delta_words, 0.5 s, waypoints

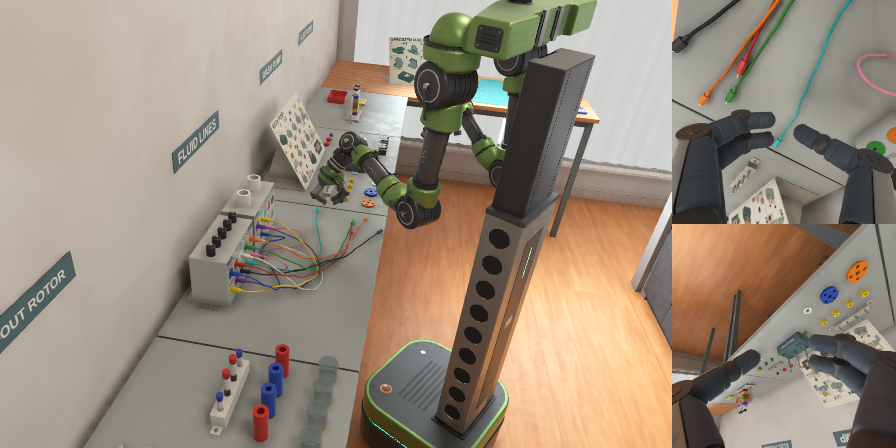R 423 808 1950, -40 88 26, -76 -16 -63, 47, tips 0 -33 130, 12 32 131, -12 31 130. L 38 931 1621, 0 99 11, -94 4 -33, 18, tips 0 18 130, 12 -17 131, -12 -17 131. Base. Camera 1895, 4 53 85, 100 -7 0

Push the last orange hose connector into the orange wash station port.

R right 0 open 1t500499500i500500500m500500500 L right 145 down 68 away 90 tipaway 1 cw 41 tipleft 3 open 1t500500500i500500501m500500500
